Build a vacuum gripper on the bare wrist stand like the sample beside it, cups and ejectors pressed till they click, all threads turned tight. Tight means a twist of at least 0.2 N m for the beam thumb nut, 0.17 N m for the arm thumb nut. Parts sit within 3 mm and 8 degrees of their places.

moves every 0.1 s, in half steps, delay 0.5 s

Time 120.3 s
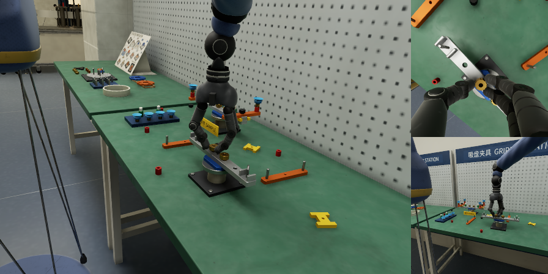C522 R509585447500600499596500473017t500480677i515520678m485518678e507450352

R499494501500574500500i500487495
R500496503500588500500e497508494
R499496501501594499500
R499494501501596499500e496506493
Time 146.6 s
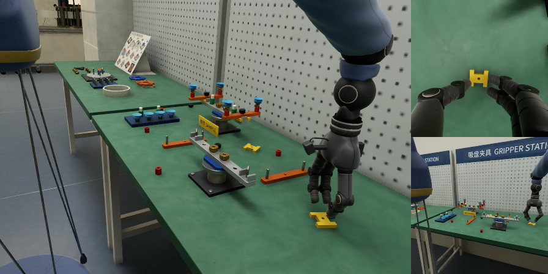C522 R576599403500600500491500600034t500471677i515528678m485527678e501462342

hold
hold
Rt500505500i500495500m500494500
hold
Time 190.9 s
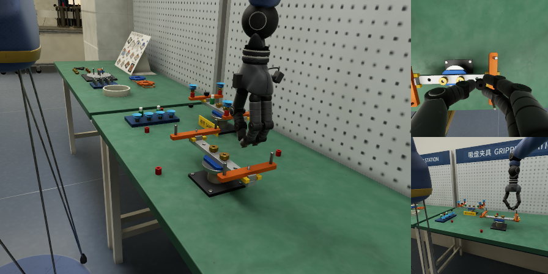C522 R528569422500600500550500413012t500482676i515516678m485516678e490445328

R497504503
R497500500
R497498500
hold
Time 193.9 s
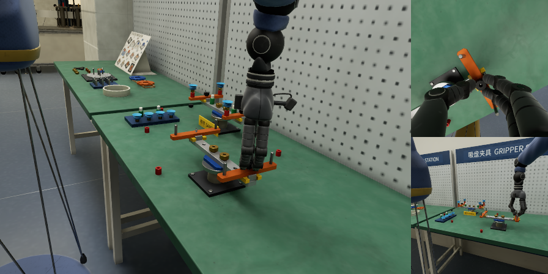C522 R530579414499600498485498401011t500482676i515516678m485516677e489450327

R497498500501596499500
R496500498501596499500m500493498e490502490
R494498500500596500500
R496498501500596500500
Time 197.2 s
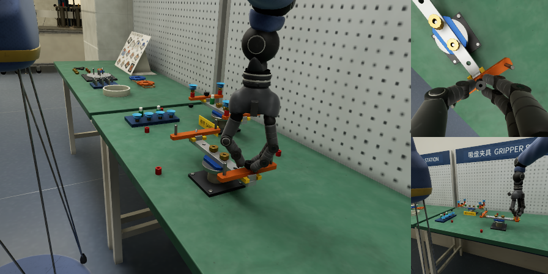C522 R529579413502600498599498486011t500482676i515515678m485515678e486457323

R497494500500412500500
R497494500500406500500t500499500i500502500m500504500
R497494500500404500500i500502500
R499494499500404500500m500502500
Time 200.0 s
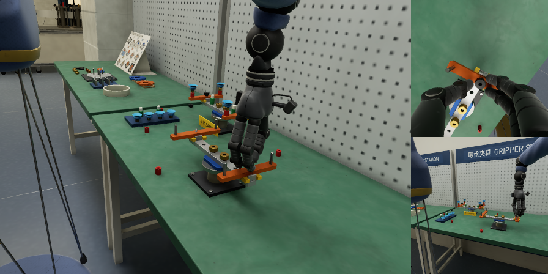C522 R530578414500600500452500412024t500476676i515523678m485523678e485460322

R497498500499412501500
R496498501500428500500
R497498500500452500500
R497498500500478500500
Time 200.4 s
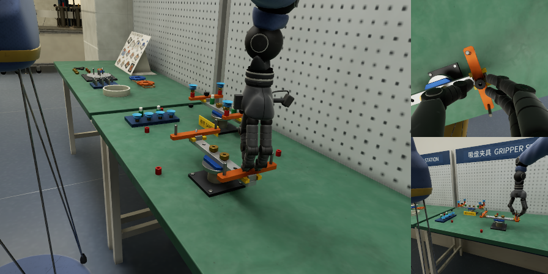C522 R530578414500600500523500403024t500476676i515523678m485523678e484461322

hold
Re506458506
hold
Rt500505500i500495500m500494500
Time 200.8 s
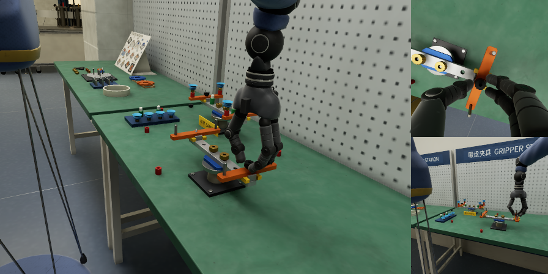C522 R529579414500600500577500436024t500476676i515523678m485523678e484461322

R496496501
Rt500505500i500495500m500494500
Rt500502500i500495500m500494500
R497498500499502499500t500499500i500499500m500494500
R496498501499504499500t500504499i500497499m500497499
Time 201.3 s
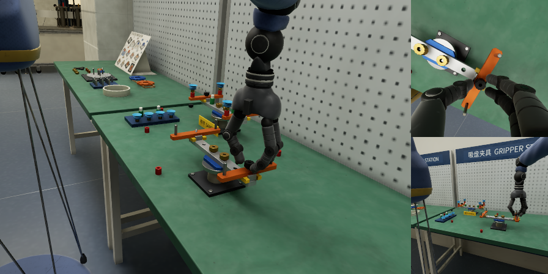C522 R529579414500600500583500444024t500476676i515523678m485523678e484461322

R496496501500506500500t500512495i500492496m500493496
R496496501500512500500t500519492i500487495m500488494
R496496501500526500500t500516493
R497496503501546499500t500516493m500488495
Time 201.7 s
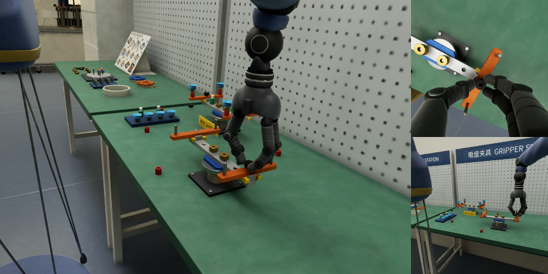C522 R529579414500600500583500444014t500480677i515518679m485517679e484461322

R499496501501564499500i500487495m500487495
R499496501500580500500t500517493
R499496501500592500500t500518492i500486494m500486494
R499496501501594499500e500496500
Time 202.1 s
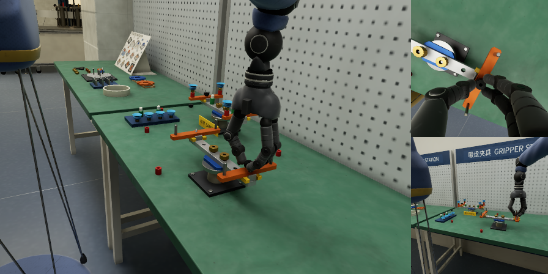C522 R529579414500600500579500439011t500482676i515517678m485515678e485462322

R499496501501594499500
R499496501500594500500
R499496501500594500500
R500496500501594499500
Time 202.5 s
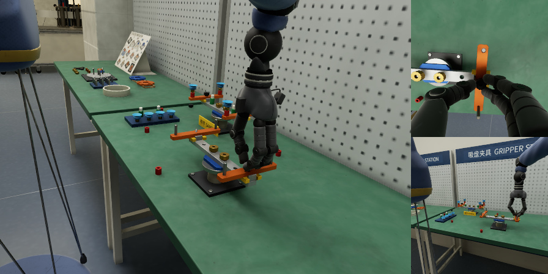C522 R529579414500600500544500410010t500483676i515516678m485515678e484462322

R499496499501594499500
R499496499500594500500
R497496500500594500500e501500501
R497496500501594499500
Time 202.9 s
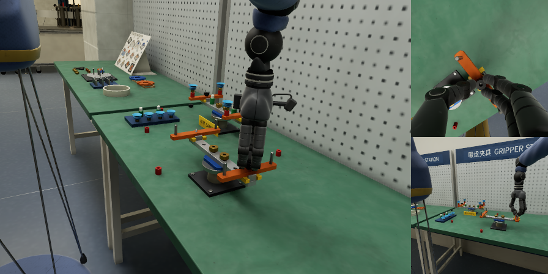C522 R530579414500600500474500403010t500483676i515516677m485514678e485462322

R496496498501594499500
R496496498500594500500
R496496498500596500500e501500501
R496496498500594500500
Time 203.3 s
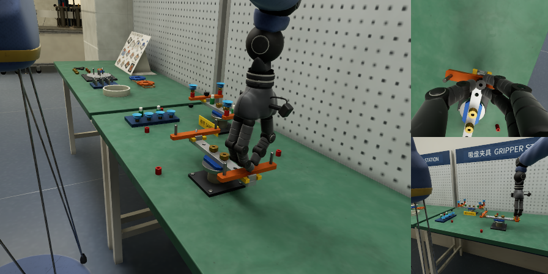C522 R530579414500600500417500444010t500482676i515516677m485514678e484463322

R496496498501594499500
R494496500501594499500
R494496500500594500500
R494496500501594501500e499500499
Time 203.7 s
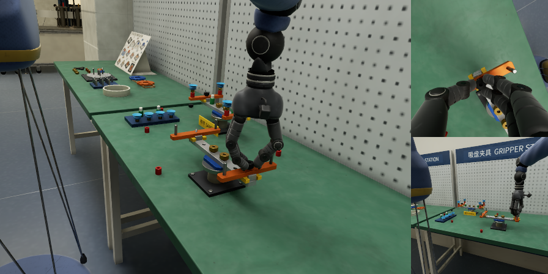C522 R531579414500600500401500512010t500482676i515516677m485514677e484464322

R494496500503594500500
R494496500501594499500
R493496501500594500500
R494496503500594500500e503500503
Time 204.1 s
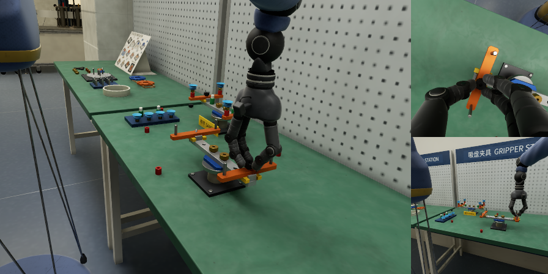C522 R530579413501600500433501574010t500482676i515516677m485514677e484464321

R494496503500594500500
R494496503500594500500
R494496503501594499500
R494496503501594499500e499498499
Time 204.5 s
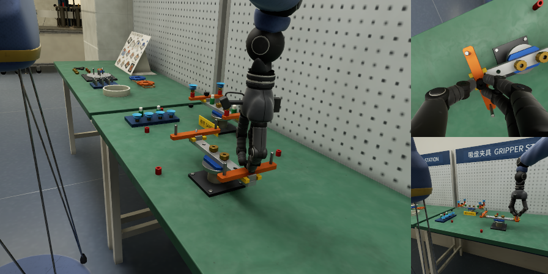C522 R530579413501600500498500600010t500483676i515516677m485514678e483464320

R496496504500594500500
R496496504500594500500
R496496504501584499500
R497496503501570499500
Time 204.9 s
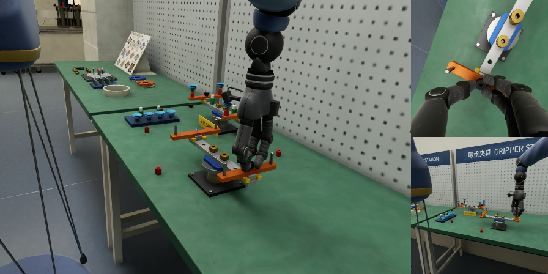C522 R530579413500600500564500577010t500483676i515516677m485514677e483465321

R497496503500546500500
R497496503500520500500
hold
hold
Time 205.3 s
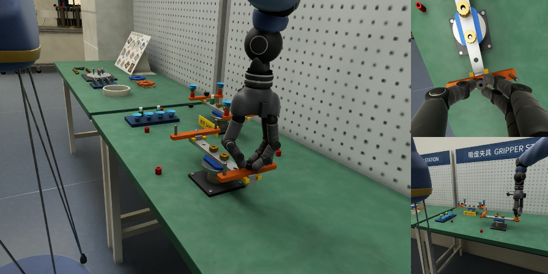C522 R529579413500600499599500516010t500483676i515516677m485514678e484465321

R497496500500496500500t500514494i500490496m500490496
R497496500500492500500t500505498i500496499m500497499
R499496501500478500500t500499500i500501500m500501500
R499494501500462500500t500498500i500502500m500502500
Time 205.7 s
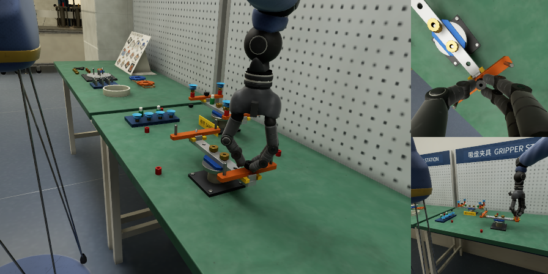C522 R529579413500600500598500480010t500483676i515516677m485514677e483466321

R497494500500438500500t500497500i500503500m500503500e500492500
R497494500500418500500t500497500i500503500m500503500
R499494501500408500500i500503500m500503500
R497496500499408499500i500501500
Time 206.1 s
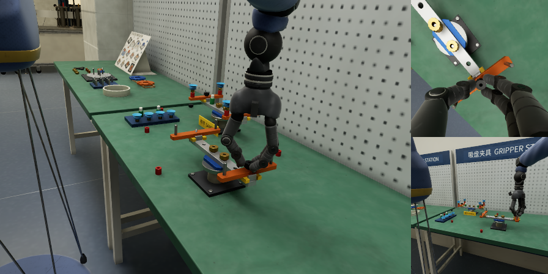C522 R529579413500600500598500482011t500482676i515517678m485515678e483466321

R499494499499408499500i500501500m500503500
R500494500499408501500t500499500
R499496501499408501500i500501500m500502500e503498503
R499498501500408500500
